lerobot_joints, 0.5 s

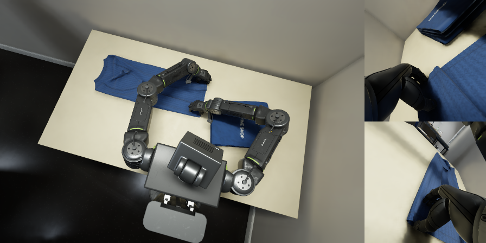R joints 89 28 -119 106 81 -25 -2, 422 16 16, 0 0 -100, 13 99 0, 45, tips 12 10 105, 18 68 105, 3 69 105, -11 69 102, -23 71 92. L joints 72 15 -88 50 109 -51 -60, 625 24 16, 6 0 -100, -17 99 -1, 45, tips 13 -11 104, 18 -68 105, 3 -68 105, -11 -69 102, -23 -70 92. Torso joints 694. Base. Camera 31 31 1156, 26 4 -96, 25 -97 3
{"right_j1.pos": 88.9, "right_j2.pos": 27.6, "right_j3.pos": -118.8, "right_j4.pos": 106.4, "right_j5.pos": 81.2, "right_j6.pos": -25.4, "right_j7.pos": -2.3, "right_grip.pos": 56, "right_thumb_x.pos": 12.1, "right_thumb_y.pos": 10.5, "right_thumb_z.pos": 104.5, "right_index_x.pos": 17.8, "right_index_y.pos": 68.4, "right_index_z.pos": 105.3, "right_middle_x.pos": 3.0, "right_middle_y.pos": 68.7, "right_middle_z.pos": 105.1, "right_ring_x.pos": -10.9, "right_ring_y.pos": 69.0, "right_ring_z.pos": 102.3, "right_little_x.pos": -23.3, "right_little_y.pos": 70.9, "right_little_z.pos": 92.0, "left_j1.pos": 72.4, "left_j2.pos": 15.4, "left_j3.pos": -87.7, "left_j4.pos": 50.2, "left_j5.pos": 108.8, "left_j6.pos": -50.6, "left_j7.pos": -59.6, "left_grip.pos": 55, "left_thumb_x.pos": 12.6, "left_thumb_y.pos": -10.6, "left_thumb_z.pos": 104.4, "left_index_x.pos": 17.7, "left_index_y.pos": -67.6, "left_index_z.pos": 105.1, "left_middle_x.pos": 3.0, "left_middle_y.pos": -68.1, "left_middle_z.pos": 105.3, "left_ring_x.pos": -10.9, "left_ring_y.pos": -69.0, "left_ring_z.pos": 102.1, "left_little_x.pos": -22.8, "left_little_y.pos": -70.4, "left_little_z.pos": 92.2, "t1.pos": 693.9, "forward.pos": 0.0, "left.pos": 0.0, "turn_left.pos": 0.0}

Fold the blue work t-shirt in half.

{"right_j1.pos": 88.1, "right_j2.pos": 27.0, "right_j3.pos": -118.8, "right_j4.pos": 105.2, "right_j5.pos": 81.4, "right_j6.pos": -25.1, "right_j7.pos": -2.8, "right_grip.pos": 49, "right_thumb_x.pos": 13.2, "right_thumb_y.pos": 16.8, "right_thumb_z.pos": 104.0, "right_index_x.pos": 17.7, "right_index_y.pos": 64.4, "right_index_z.pos": 105.1, "right_middle_x.pos": 3.9, "right_middle_y.pos": 66.3, "right_middle_z.pos": 104.9, "right_ring_x.pos": -10.9, "right_ring_y.pos": 64.5, "right_ring_z.pos": 102.3, "right_little_x.pos": -23.3, "right_little_y.pos": 66.9, "right_little_z.pos": 92.0, "left_j1.pos": 71.6, "left_j2.pos": 14.8, "left_j3.pos": -87.1, "left_j4.pos": 48.3, "left_j5.pos": 109.2, "left_j6.pos": -51.0, "left_j7.pos": -61.8, "left_grip.pos": 48, "left_thumb_x.pos": 13.1, "left_thumb_y.pos": -17.2, "left_thumb_z.pos": 103.9, "left_index_x.pos": 17.6, "left_index_y.pos": -64.5, "left_index_z.pos": 105.0, "left_middle_x.pos": 3.8, "left_middle_y.pos": -65.4, "left_middle_z.pos": 105.1, "left_ring_x.pos": -10.9, "left_ring_y.pos": -64.0, "left_ring_z.pos": 102.0, "left_little_x.pos": -22.8, "left_little_y.pos": -66.9, "left_little_z.pos": 92.2, "t1.pos": 693.4, "forward.pos": 0.0, "left.pos": 0.1, "turn_left.pos": 0.0}
